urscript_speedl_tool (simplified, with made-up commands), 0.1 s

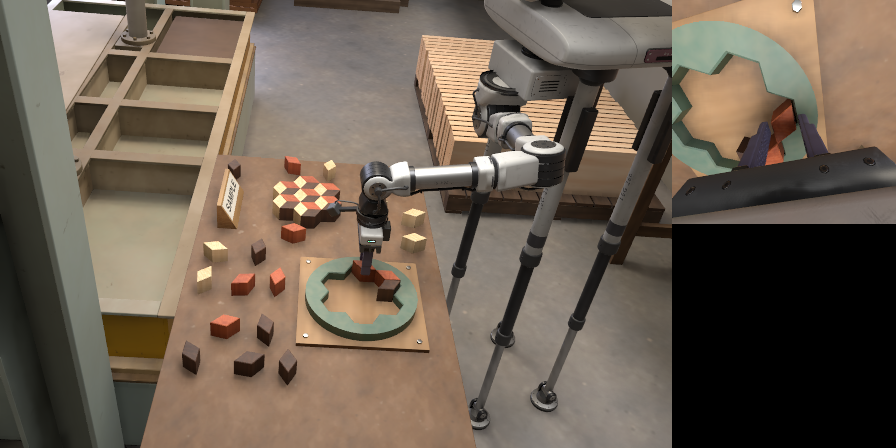R 151 964 1160, 1 100 0, -1 0 100, 40. Base. Camera 1020, 5 59 80, 100 -9 0

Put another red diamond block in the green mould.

speedl(in_tool([0.002, -0.001, -0.022, 0.00, 0.00, 0.00]), a=5)
rq_move(152)
set_base([0.000, 0.000, 0.00])
